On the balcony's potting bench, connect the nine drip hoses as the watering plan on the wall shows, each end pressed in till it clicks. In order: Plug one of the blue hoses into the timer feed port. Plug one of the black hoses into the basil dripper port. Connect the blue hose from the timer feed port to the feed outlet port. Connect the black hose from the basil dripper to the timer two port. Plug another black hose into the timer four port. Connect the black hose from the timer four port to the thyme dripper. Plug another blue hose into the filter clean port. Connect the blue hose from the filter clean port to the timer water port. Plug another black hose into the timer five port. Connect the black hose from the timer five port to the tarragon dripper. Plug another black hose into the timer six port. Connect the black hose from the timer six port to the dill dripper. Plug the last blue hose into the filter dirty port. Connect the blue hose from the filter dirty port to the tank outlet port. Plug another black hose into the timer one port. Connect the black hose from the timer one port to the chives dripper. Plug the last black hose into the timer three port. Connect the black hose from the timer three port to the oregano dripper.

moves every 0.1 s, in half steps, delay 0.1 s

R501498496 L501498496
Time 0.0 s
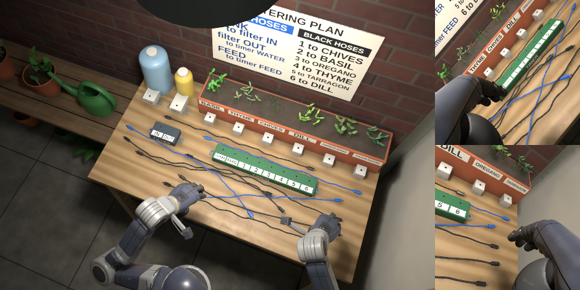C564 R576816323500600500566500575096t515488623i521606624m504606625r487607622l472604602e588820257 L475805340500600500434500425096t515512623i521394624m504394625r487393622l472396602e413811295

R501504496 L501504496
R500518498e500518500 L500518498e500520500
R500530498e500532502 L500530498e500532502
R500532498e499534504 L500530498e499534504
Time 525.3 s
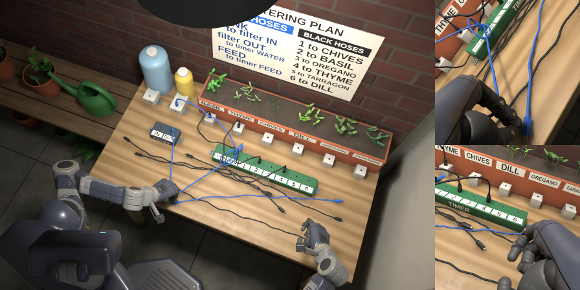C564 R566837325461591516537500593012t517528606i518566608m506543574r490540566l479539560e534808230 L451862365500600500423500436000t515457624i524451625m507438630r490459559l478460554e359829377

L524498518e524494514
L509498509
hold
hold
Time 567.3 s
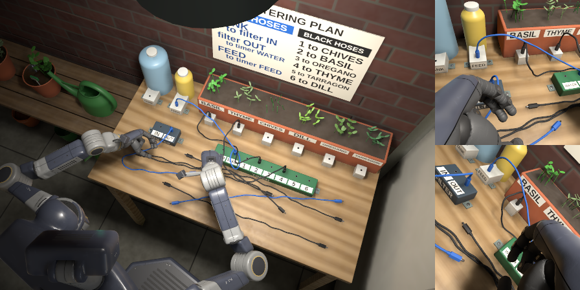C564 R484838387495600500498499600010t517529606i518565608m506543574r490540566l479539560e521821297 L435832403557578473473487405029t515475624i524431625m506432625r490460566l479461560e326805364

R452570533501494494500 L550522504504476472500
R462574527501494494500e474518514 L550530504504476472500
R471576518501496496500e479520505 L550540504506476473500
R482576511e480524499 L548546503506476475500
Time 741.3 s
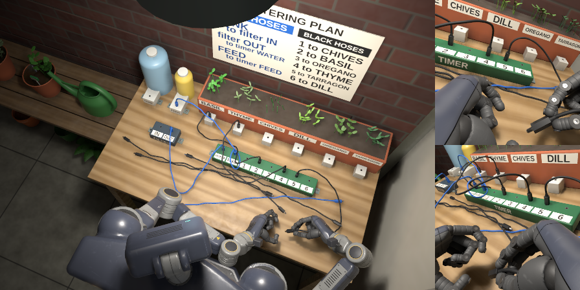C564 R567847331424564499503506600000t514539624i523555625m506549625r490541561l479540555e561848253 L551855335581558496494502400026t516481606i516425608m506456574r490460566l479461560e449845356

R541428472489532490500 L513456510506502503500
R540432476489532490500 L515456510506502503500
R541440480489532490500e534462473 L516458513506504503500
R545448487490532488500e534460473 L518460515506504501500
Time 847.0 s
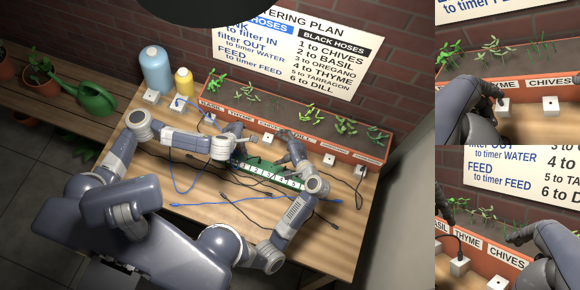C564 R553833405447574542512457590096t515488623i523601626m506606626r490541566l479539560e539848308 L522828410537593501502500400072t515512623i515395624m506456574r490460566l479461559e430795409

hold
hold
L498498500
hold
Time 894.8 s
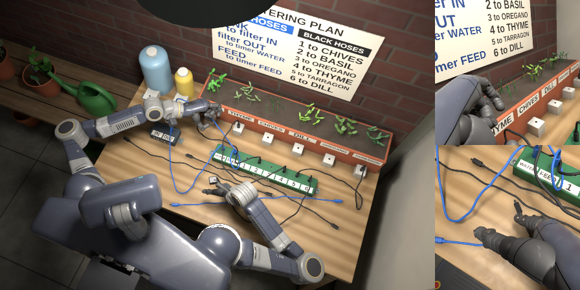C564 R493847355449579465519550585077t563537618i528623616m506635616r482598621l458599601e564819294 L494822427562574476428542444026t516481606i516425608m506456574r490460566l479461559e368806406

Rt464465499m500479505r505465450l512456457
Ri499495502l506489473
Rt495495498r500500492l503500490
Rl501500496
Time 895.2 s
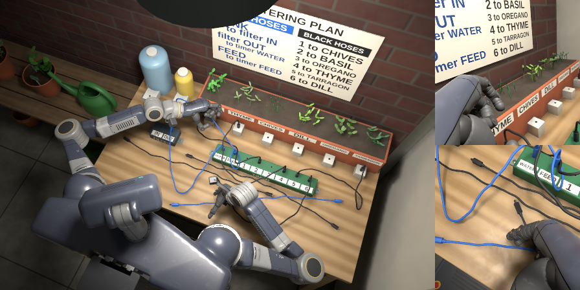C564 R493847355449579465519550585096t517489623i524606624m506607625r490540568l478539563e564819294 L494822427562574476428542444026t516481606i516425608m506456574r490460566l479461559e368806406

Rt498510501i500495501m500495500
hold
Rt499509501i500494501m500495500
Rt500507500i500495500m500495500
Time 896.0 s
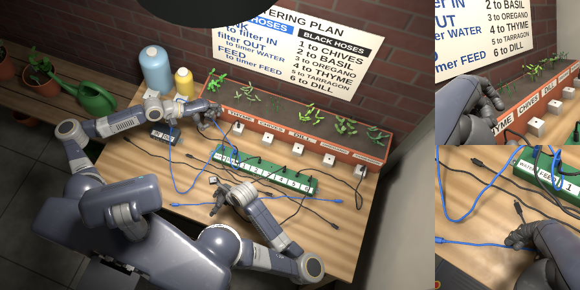C564 R493847355449579465519550585076t515505624i524595626m506596625r490540566l478539560e564819294 L494822427562574476428542444026t516481606i516425608m506456574r490460566l479461559e368806406

Ri500496500m500495500
Rt500505500i500496500m500495500
Ri500495500m500495500
Rt500503500m500495500
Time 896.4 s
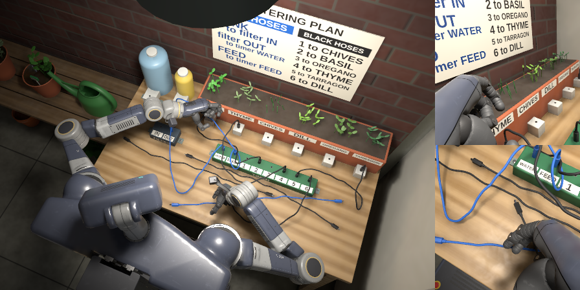C564 R493847355449579465519550585063t515512624i524590626m506590625r490540566l478539560e564819294 L494822427562574476428542444026t516481606i516425608m506456574r490460566l479461559e368806406

Rt500503500i500496500m500495500
Rt500503500i500495500m500495500
Rt500503500i500495500m500495500
Rt500503500i500495500m500495500
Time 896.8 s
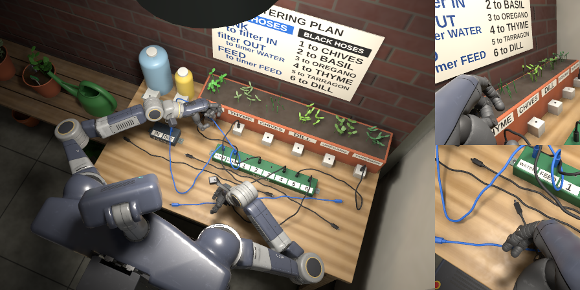C564 R493847355449579465519550585054t515516624i523584625m506584625r490540566l478539560e564819294 L494822427562574476428542444026t516481606i516425608m506456574r490460566l479461559e368806406

Rt500503500i500495500m500495500
Rt500503500i500495500m500495500
Rt500503500i500495500m500495500
Rt500503500i500495500m500495500
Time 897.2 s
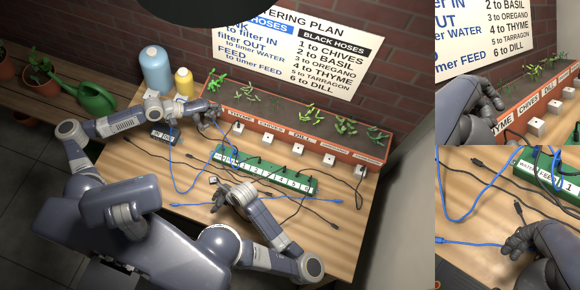C564 R493847355449579465519550585044t515519624i523578626m506578625r490540566l478539560e564819294 L494822427562574476428542444026t516481606i516425608m506456574r490460566l479461559e368806406

Rt500503500i500495500m500495500
Rt500503500i500495500m500495500
Rt500503500i500495500m500495500
Rt500503500i500495500m500495500
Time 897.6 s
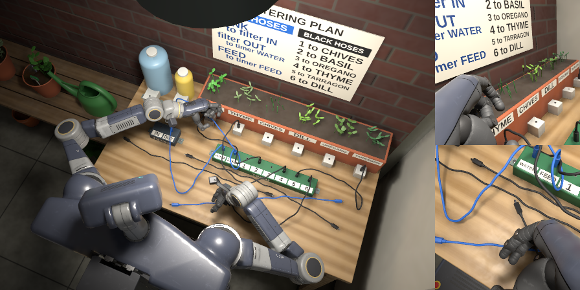C564 R493847355449579465519550585034t515522624i523571626m506572625r490540566l478539560e564819294 L494822427562574475428542444026t516481606i516425608m506456574r490460566l479461559e368806406

Rt500503500i500495500m500495500
Rt500504500i500495500m500495500
Rt500504500i500494500m500495500
Rt500504500i500494500m500495500
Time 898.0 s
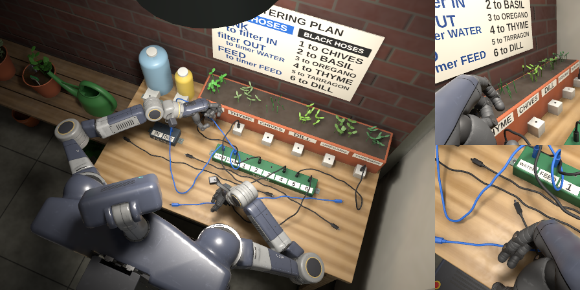C564 R493847355449579465519550585025t515526624i523565626m506565625r490540566l478539560e564819294 L494822427562574476428542444026t516481606i516425608m506456574r490460566l479461559e368806406

Rt500504500i500494500m500495500
Rt500504500i500494500m500495500
Rt500504500i500494500m500495500
Rt500504500i500494500m500495500
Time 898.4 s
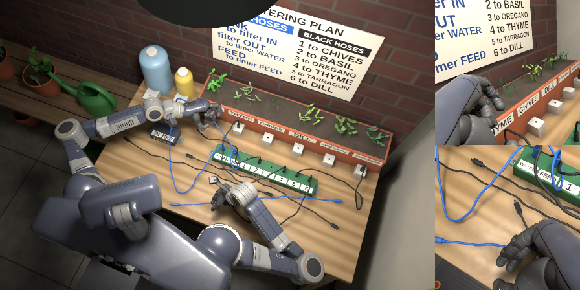C564 R493847355449579465519550585013t515531624i524558626m506559625r490540566l478539560e564819294 L494822427562574476428542444026t516481606i516425608m506456574r490460566l479461559e368806406

Rt500504500i500494499m500495500
Rt500504500m500495500
Rt500505500i500498500m500496500
Rt500505500
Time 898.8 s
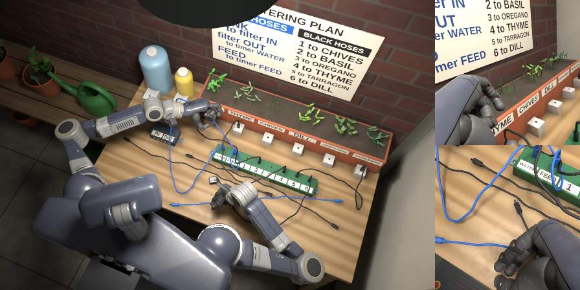C564 R493847355449579465519550585002t515536624i524551625m506553625r490540566l478539560e564819294 L494822427562574476428542444026t516481606i516425608m506456574r490460566l479461559e368806406

Rt500505500
Rt500505500
Rt500508497i499496498m500496498l501501499
Rt502522490i497488495m499489494r500501498l501501498
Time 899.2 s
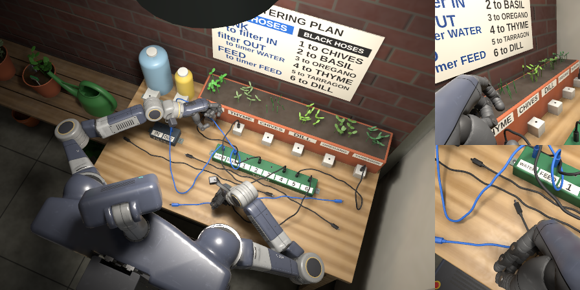C564 R493847355449579465519550585000t515540625i524551626m506551626r490540566l478539560e564819294 L494822427562574476428542444026t516481606i516425608m506456574r490460566l479461559e368806406

Rt503526486i496486493m499487492r500500497l501500497
Rr500500498l501500498
Rt502514493i497494496m500495496l501500500
Rt500495500i499506500m501507500r500500502l500500502
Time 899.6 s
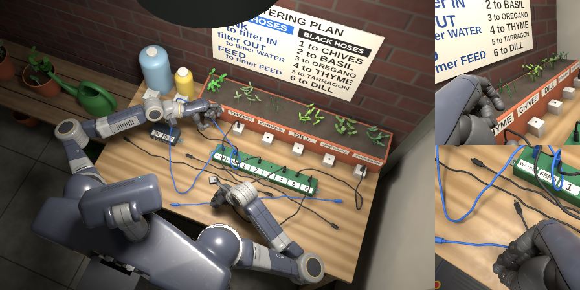C564 R493847355449579465519550585000t515547622i525548624m504547623r490540563l479539557e564819294 L494822427562574476428542444026t516481606i516425608m506456574r490460566l479461559e368806406

Rt499484503i499514502m501515503
Rt499483503i500512501m500514503r500500502
Rm501510502l500500501
Ri500503500
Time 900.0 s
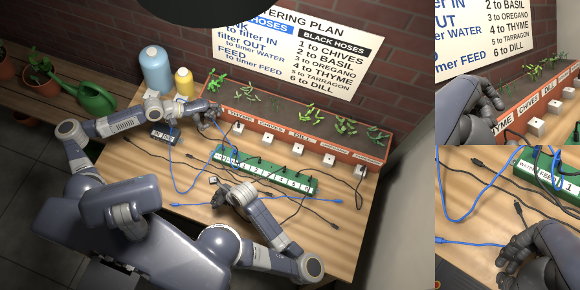C564 R493847355449579465519550585009t515536623i525560626m505559625r490540565l479539559e564819294 L494822427562574476428542444026t516481606i516425608m506456574r490460566l479461559e368806406

Rt500499500i499501500m501501500
hold
Ri499500500m500499500
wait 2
Rt500504501i500494500m500495500
Rm500495500
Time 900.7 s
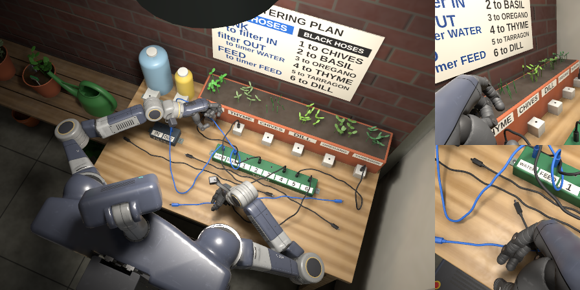C564 R493847355449579465519550585017t515531624i524563626m506562626r490540566l479539560e564819294 L494822427562574476428542444026t516481606i516425608m506456574r490460566l479461559e368806406

Rt500504500m500495499
Rt501503499i500497499m500498499
Rt501507498i499496499m500496499r500500498l500500498
Rt500502500i500498500m500499500r500501500l501500500
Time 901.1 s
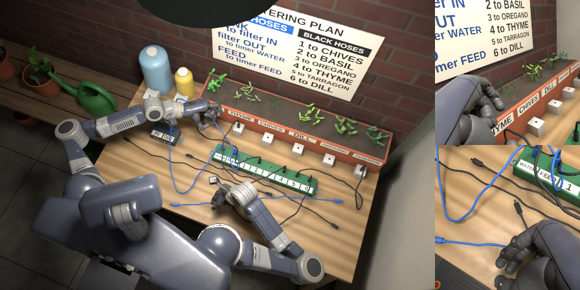C564 R493847355449579465519550585006t515536624i524556625m506557625r490540566l479539560e564819294 L494822427562574476428542444026t516481606i516425608m506456574r490460566l479461559e368806406

Rt500505498i500498499m500498499r500500498l501500498
Rt500504499m500499499r500500497l501500497
Rt500498501i500502501m500501501r500500501l500500501
Ri500503501r500500502l500500502
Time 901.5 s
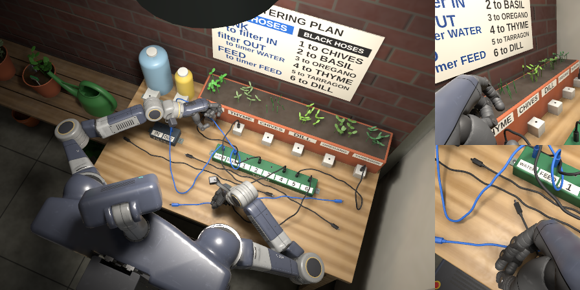C564 R493847355449579465519550585000t515541623i523553624m506554624r490540564l479539558e564819294 L494822427562574476428542444026t516481606i516425608m506456574r490460566l479461559e368806406

Rl500500502 Le509532493
Rr500500501l500500501 Le519564485
Le526576478
Le532574477
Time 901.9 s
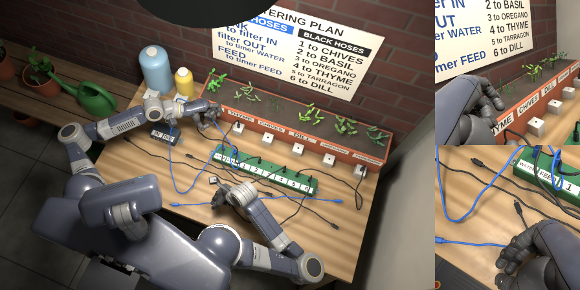C564 R493847355449579465519550585004t515538624i523556625m506556625r490540566l479539559e564819294 L494822427562574475428542444026t516481606i516425608m506456574r490460566l479461559e370813404

Le536570473
Le541564472
Le543558472
Le547554473
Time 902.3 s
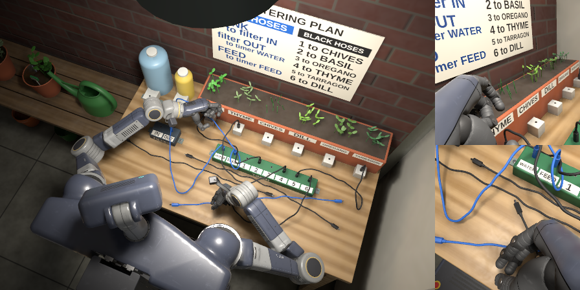C564 R493847355449579465519550585004t515537624i523556625m506556625r490540566l479539560e564819294 L494822427562574475428542444026t516481606i516425608m506456574r490460566l479461559e378829399

Le549550471
Le549542471
Le533526481
L498500498
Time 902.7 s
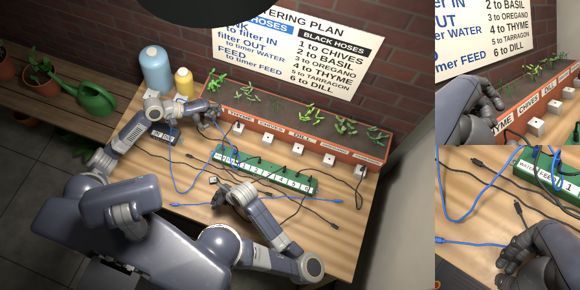C564 R493847355449579465519550585004t515537624i523556625m506556625r490540566l479539560e564819294 L494822427562574475428542444026t516481606i516425608m506456574r490460566l479461559e388840392

hold
hold
hold
R510480503505498505500t500492500i500508500m500509500 L499506478502496510500t501492500i501505500
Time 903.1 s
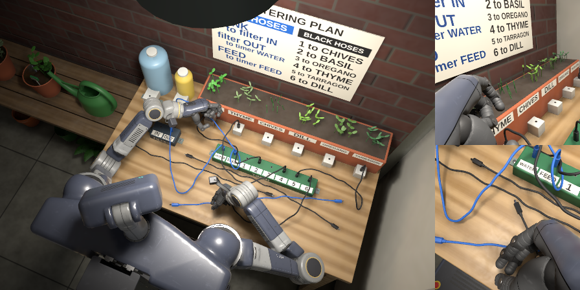C564 R493847355449579465519550585004t515537624i523556625m506556625r490540566l479539560e564819294 L494822427562574476428542444026t516481606i516425608m506456574r490460566l479461559e390841391

R521458509511498510500t500488500i500512500m500513500 L503516456507494521500t501490500
R532448515514498514500m500511500 L503520442510492528500i501505500
R540450518518496517500 L504524436509490532500i500505500
R541458520521496519500 L504526436509490534500t500502500i500505500
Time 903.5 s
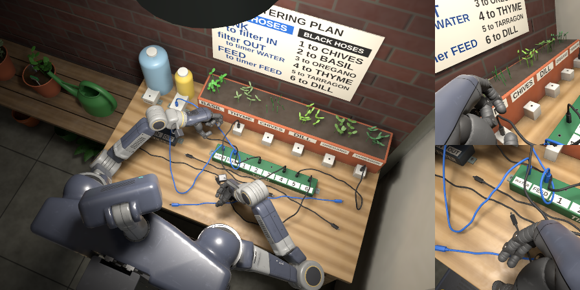C564 R498838358443577471513544589026t515527624i523567625m506568625r490540566l479539560e564819289 L494826418550585482425532442014t517472607i517431608m506456574r490460566l479461559e390840392

R541470520521496519500 L504526436509490534500t500502500
R543484521521496519500e472530469 L504526434509490534500t500499500
R543494521521496519500e469532475 L502530434509490534500t500499499i501503499m500500499r500500499l500499500
R541498520521496519500 L502540436509490534500t500498500i500501500m500501500r499500500
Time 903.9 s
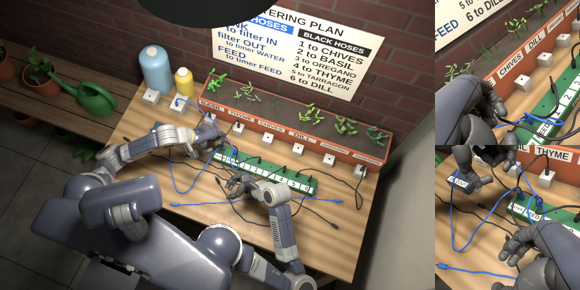C564 R508832363432571481505530595028t515526624i523568625m506569625r490540566l479539560e558825281 L495833404527596491423516438012t517472607i517435608m506456574r490460566l479461559e396836397

R541500520521496519500 L503554438509492532500
R541502520519498519500 L504572446508494528500m500500501e537500498
R541502522519498519500 L502586460507494521500i500499500e518514487
R539500522519496519500 L498592473504496513500e500528474
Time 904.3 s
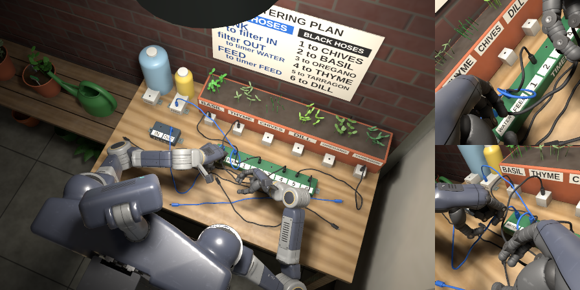C564 R517832368422562489499515599028t515525624i523568625m506569625r490540566l479539560e552832279 L495847392506600499425503434010t517471607i518436608m506457574r490460566l479461559e406834398

R535500520520496517500 L496590483501498508500e484532471
R528502516516498515500 L497576491e482526475
R519502511511498510500 L499558496
R507500505505498505500 L498530500
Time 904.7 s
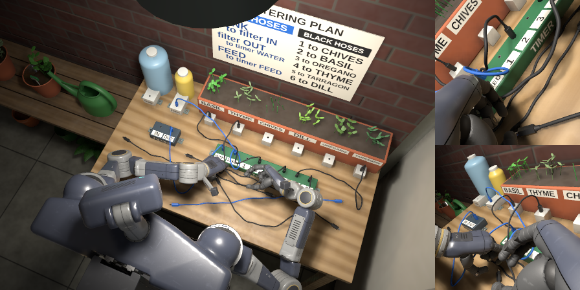C564 R525832373415552495495502600028t515525624i523568625m506569625r490540566l479539560e549837282 L495866389500600500426500432010t517471607i518435608m506456575r490460566l479461559e404840393

R500498500 L498508500502500500500
hold
hold
hold
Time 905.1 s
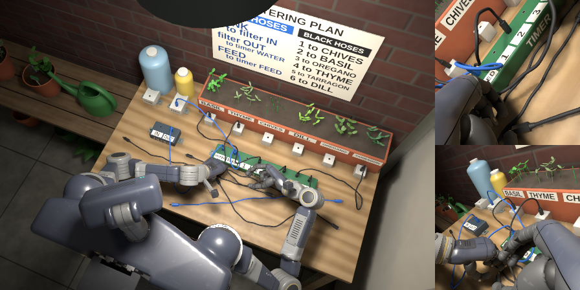C564 R526832374414551495494500600028t515525624i523568625m506569625r490540566l479539560e548838283 L495868389500600501426500432010t517471607i518435608m506456575r490460566l479461559e403842391

hold
L496498499
R496498499
hold
L498498500
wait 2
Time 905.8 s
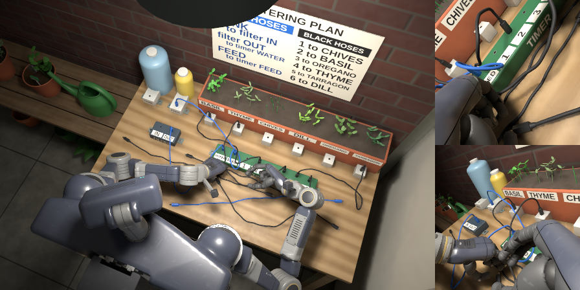C564 R525832374414551495494500600028t515525624i523568625m506569625r490540566l479539560e548837283 L495868389500600501426500432010t517471607i518435608m506456575r490460566l479461559e403842391

L498502500
L496512499
L496524499498500500500
L498526498
L498524498
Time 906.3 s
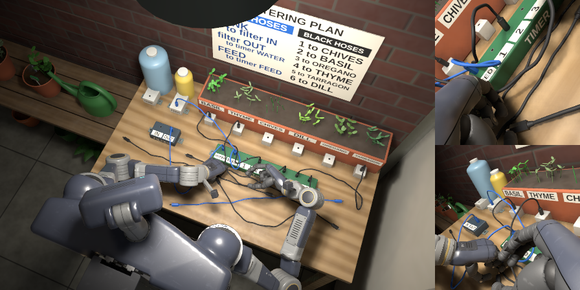C564 R525832374414551495494500600028t515525624i523568625m506569625r490540566l479539560e548837283 L495871389500600500426500433010t517471607i518435608m506456575r490460566l479461559e402843390

L496522499
L498518500
L498510500
hold
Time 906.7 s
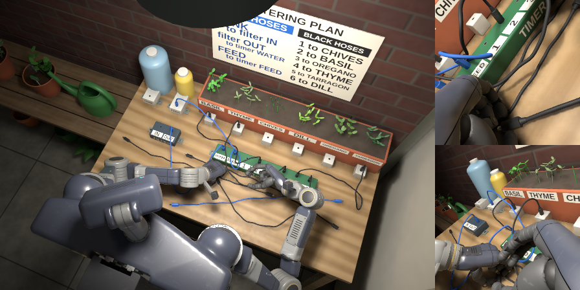C564 R525832374414551495494500600028t515525624i523568625m506569625r490540566l479539560e548837283 L495875389500600500426500432010t517471607i518436606m506456575r490460566l479461559e400844388

hold
Lt500499500i499499502
Lt500495500i500503502
hold
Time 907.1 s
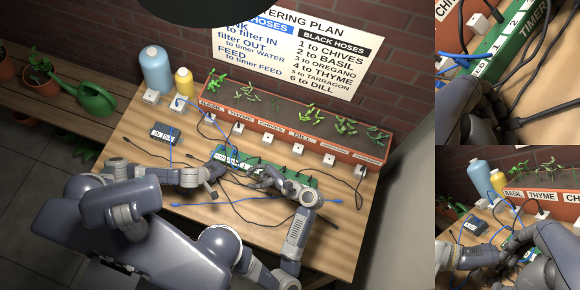C564 R525832374414551495494500600028t515525624i523568625m506569625r490540566l479539560e548837283 L495875389501600500426500432010t517471607i518436606m506456575r490460566l479461559e400845388

Li500501502
Lt500498500i499498501
L495508495
Lt500502500i500499501
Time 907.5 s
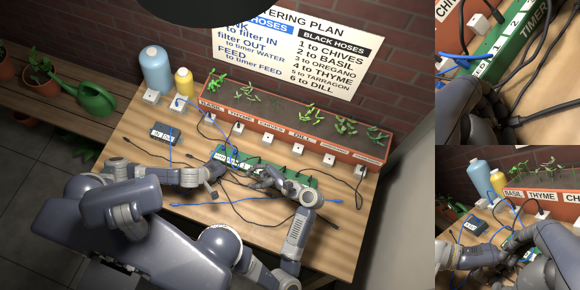C564 R525832374414551495494500600028t515525624i523568625m506569625r490540566l479539560e548837283 L495875389501600500426501432004t517466607i518437607m506456575r490460566l479461559e400844388

Lt500501499i500502501m500500498r500500499l500500499
R498498500 Lt500499498i500504500m500500497r500500497l500500497
Lt500497500i499498502m499500500r501500500l500501500
Lt500497501m500500501r500500501
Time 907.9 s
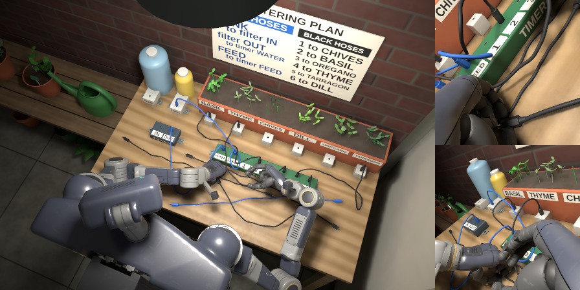C564 R525832374414551495494500600028t515525624i523568625m506569625r490540566l479539560e548837283 L495875389501600500426501432005t517466606i518437606m506456573r490460565l478460558e400845388

Lt500498501m500500502r500500502
hold
Lt500499500
Lt500499500
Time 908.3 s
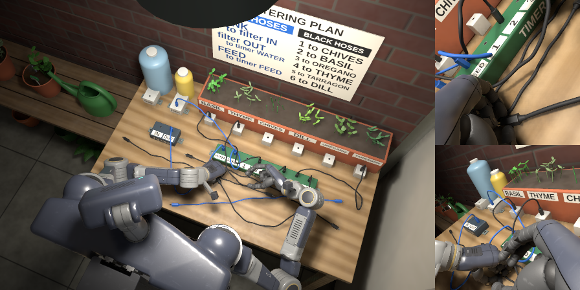C564 R525832374414551495494500600028t515525624i523568625m506569625r490540566l479539560e549837283 L495875389501600500426501432003t517464607i518436606m506456574r490460566l478461559e400845388

Lt500502499i500499501
L496506497t500500498i500502500m500500498r500499498l501499499
Lm500500497r500500497l501499497
Li500502501m500500497r500500497
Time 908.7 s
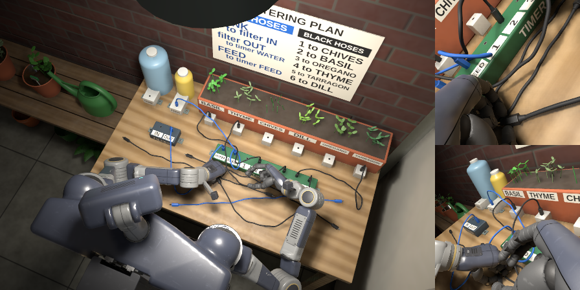C564 R525832374414551495494500600028t515525624i523568625m506569625r490540566l479539560e549837283 L495875389501600500426500432003t517464606i518436606m506456574r490460566l479461559e400845388

Lm500500497r500500497l501500497
Lm500500497r500500497
Lm500500497r500500497l500500498
L492498489m500500497r500500497l500500498
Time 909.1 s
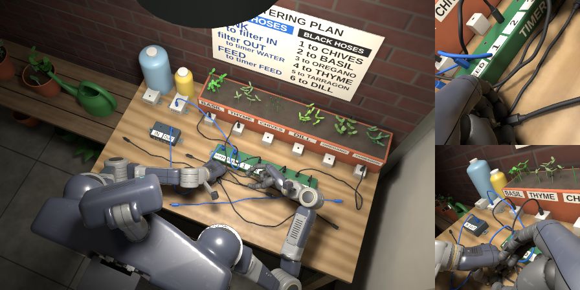C564 R525832374414551495494500600028t515525624i523568625m506569625r490540566l479539560e549837283 L495875389501600500426500432002t517463605i518436606m506456570r490460562l479461555e400845388

L488486476m500500497l500499498e499498504
L483486467500502500500t500499500i500502500m500500497r500499498e498500500
L483500465m500499498l500499499e493506491
L486512474t500499501i500499501m500500508r500500507l500501507
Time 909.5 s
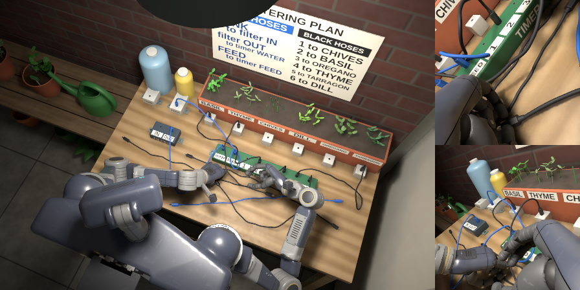C564 R525832374414551495494500600028t515525624i523568625m506569625r490540566l479539560e549837283 L493874384500600500426500433001t517463605i518438606m506456566r490459558l479460553e399845387

L494518487t500499502
L497516495t500502501i500501501l500501505
Lt500500499i500504499m500500499r500499500l500500499
Lm500500497r500500497l501500497
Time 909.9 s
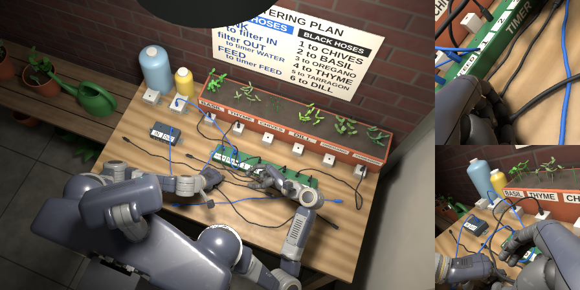C564 R525832374414551495494500600028t515525624i523568625m506569625r490540566l479539560e548837283 L492876382501600500426501433002t517463606i518437607m506456574r490460565l478461559e398846385

Lm500500497
Lt501498499i500502500m500500497r500500497l501499498
Ll500500498
Lt500499500i500501500m500500499r500500499l500500499
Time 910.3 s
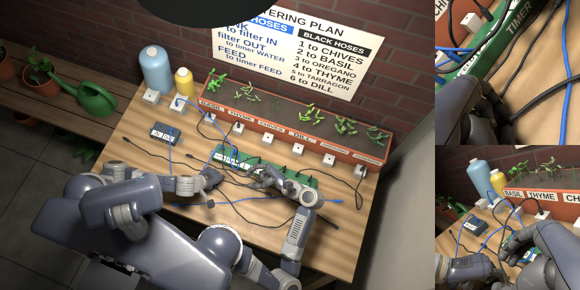C564 R525832374414551495494500600028t515525624i523568625m506569625r490540566l479539560e548837283 L492876382501600500426501433002t517464605i518438606m506456570r490460562l479461556e398846385

Lt500501500i500499500m500500502r500500501l500501501
Lt500502500i500498500r500500502
Lt500504500i500497500
hold
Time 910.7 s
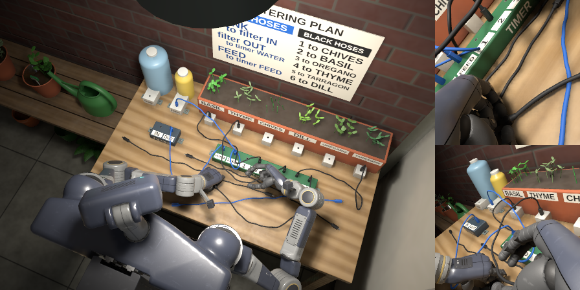C564 R525832374414551495494500600028t515525624i523568625m506569625r490540566l479539560e548837283 L492876382501600500426501433002t518464605i518437606m506457570r491460562l479461556e398846385

hold
hold
Lt499502502i499498502
Li499497502
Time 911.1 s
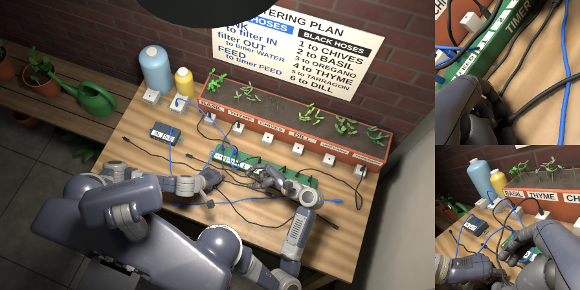C564 R525832374414551495494500600028t515525624i523568625m506569625r490540566l479539560e549837283 L492877382501600500426500433005t518466604i518436605m506456571r491460563l479461557e398846385

hold
L498504500i499497502
Lt500503502i499497502
hold
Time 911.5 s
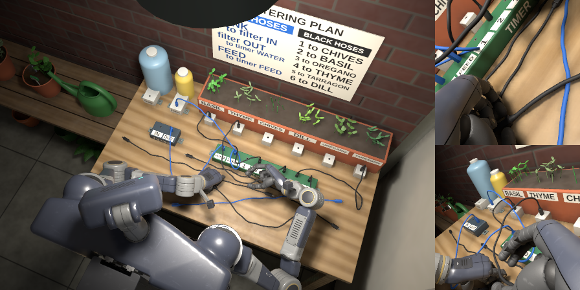C564 R525832374414551495494500600028t515525624i523568625m506569625r490540566l479539560e549837283 L492876381501600500426500433006t517466605i518436605m506456571r491460563l479461557e398846385

Lt500501502i499499503m500500504r500500503l500500503
Lt501498502i500502503
Lt501497501i500503502
Li500504501
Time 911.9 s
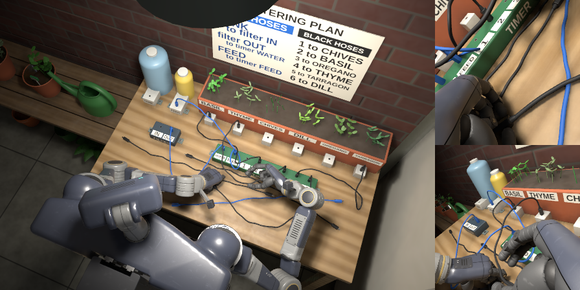C564 R525832374414551495494500600028t515525624i523568625m506569625r490540566l479539560e549837283 L492876382501600500426501433006t517467606i518436607m506457574r491460565l479461559e398846385

Li500504500
Li500504501
Lt500504501i500502501
Lt500501500i500501500m500500499r500500499
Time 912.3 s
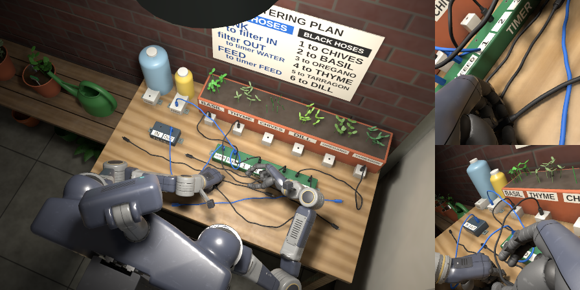C564 R525832374414551495494500600028t515525624i523568625m506569625r490540566l479539560e549837283 L492876382501600500426501433002t518464606i518439607m506457575r491460566l479461559e399846386

Lt500499499i500502499m500500497r500500497l501500498
Lt500497499i500503499
Lm500500497r500500497l501500497
Lm500500497r499500497l501500497
